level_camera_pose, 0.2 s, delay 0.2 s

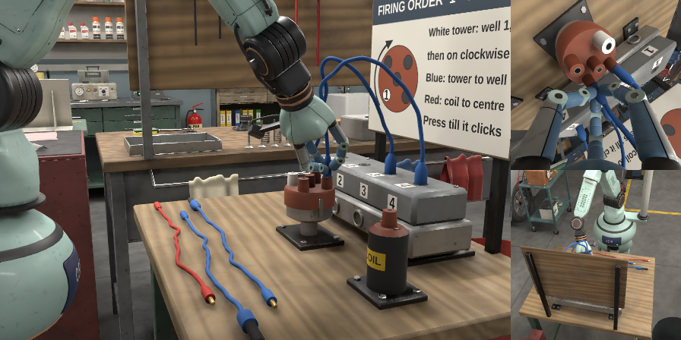R 127 180 882, 39 82 42, 53 -57 63, 7, tips 0 -7 143, 12 6 145, -12 6 145. Base. Camera 326, 0 21 98, 100 1 0
R532545471539582542553443563007t500500500i500500500m500500500 B500500500

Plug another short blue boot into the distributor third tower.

R532545471538582542553443563000t500505497i491494494m509494494
